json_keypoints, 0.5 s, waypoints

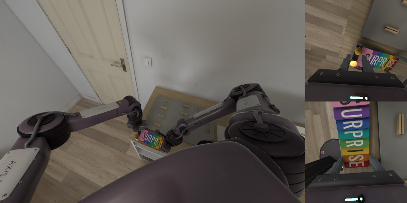R 276 -188 15, 18 16 -97, 68 -74 0, 79. L 415 -70 82, 0 1 -100, -54 -84 0, 35. Base. Head -26 52. Camera 124 -36 755, 56 -27 -79, -44 -90 0
{"right": {"points": [254.3, -207.3, 131.0, 242.5, -151.3, 14.5, 309.8, -224.4, 14.8]}, "left": {"points": [415.1, -71.1, 201.8, 399.9, -93.3, 81.7, 429.6, -47.6, 81.9]}, "base": [0.0, 0.0, 0.000], "head": [-0.450, 0.899]}

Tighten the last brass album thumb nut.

{"right": {"points": [254.1, -207.2, 131.0, 243.0, -152.3, 14.3, 308.7, -223.2, 14.8]}, "left": {"points": [428.5, -84.5, 202.2, 439.8, -109.0, 82.1, 415.4, -60.2, 82.3]}}
